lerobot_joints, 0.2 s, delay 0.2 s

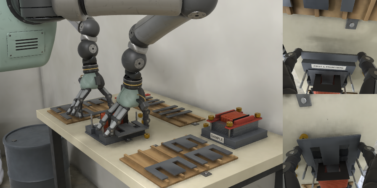R joints 91 39 -117 128 -58 -14 -6, 359 -116 47, -1 17 -99, -100 -1 1, 113, tips 0 -67 146, 23 102 130, 0 64 147, -23 102 129. L joints 92 39 -119 129 -57 -14 -6, 355 119 46, -1 -17 -98, 100 1 -1, 113, tips 0 67 146, 23 -103 129, 0 -64 147, -23 -102 129. Torso joints 810. Base. Camera -221 -1081 470, 53 81 -27, 83 -55 -3
{"right_j1.pos": 90.9, "right_j2.pos": 38.6, "right_j3.pos": -116.8, "right_j4.pos": 128.5, "right_j5.pos": -58.3, "right_j6.pos": -14.5, "right_j7.pos": -6.2, "right_grip.pos": 89, "right_thumb_x.pos": 0.0, "right_thumb_y.pos": -66.7, "right_thumb_z.pos": 145.8, "right_index_x.pos": 23.0, "right_index_y.pos": 102.0, "right_index_z.pos": 129.8, "right_middle_x.pos": 0.0, "right_middle_y.pos": 63.7, "right_middle_z.pos": 147.2, "right_ring_x.pos": -23.0, "right_ring_y.pos": 102.4, "right_ring_z.pos": 128.7, "left_j1.pos": 91.8, "left_j2.pos": 38.9, "left_j3.pos": -118.6, "left_j4.pos": 129.0, "left_j5.pos": -56.8, "left_j6.pos": -14.4, "left_j7.pos": -5.5, "left_grip.pos": 89, "left_thumb_x.pos": 0.0, "left_thumb_y.pos": 66.6, "left_thumb_z.pos": 145.9, "left_index_x.pos": 23.0, "left_index_y.pos": -102.7, "left_index_z.pos": 129.1, "left_middle_x.pos": 0.0, "left_middle_y.pos": -63.8, "left_middle_z.pos": 147.2, "left_ring_x.pos": -23.0, "left_ring_y.pos": -102.1, "left_ring_z.pos": 128.7, "t1.pos": 810.4, "forward.pos": 0.0, "left.pos": 0.0, "turn_left.pos": 0.0}

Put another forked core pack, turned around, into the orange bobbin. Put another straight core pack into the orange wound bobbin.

{"right_j1.pos": 91.3, "right_j2.pos": 31.4, "right_j3.pos": -116.7, "right_j4.pos": 126.7, "right_j5.pos": -62.0, "right_j6.pos": -14.0, "right_j7.pos": 0.2, "right_grip.pos": 78, "right_thumb_x.pos": 0.0, "right_thumb_y.pos": -25.3, "right_thumb_z.pos": 146.6, "right_index_x.pos": 23.0, "right_index_y.pos": 103.5, "right_index_z.pos": 128.2, "right_middle_x.pos": 0.0, "right_middle_y.pos": 3.1, "right_middle_z.pos": 140.1, "right_ring_x.pos": -23.0, "right_ring_y.pos": 102.4, "right_ring_z.pos": 128.6, "left_j1.pos": 90.8, "left_j2.pos": 34.7, "left_j3.pos": -117.0, "left_j4.pos": 127.9, "left_j5.pos": -57.0, "left_j6.pos": -14.9, "left_j7.pos": -2.3, "left_grip.pos": 78, "left_thumb_x.pos": 0.0, "left_thumb_y.pos": 25.5, "left_thumb_z.pos": 146.6, "left_index_x.pos": 23.0, "left_index_y.pos": -104.4, "left_index_z.pos": 127.9, "left_middle_x.pos": 0.0, "left_middle_y.pos": -2.6, "left_middle_z.pos": 139.3, "left_ring_x.pos": -23.0, "left_ring_y.pos": -102.4, "left_ring_z.pos": 128.5, "t1.pos": 809.3, "forward.pos": 0.1, "left.pos": 0.0, "turn_left.pos": 0.0}
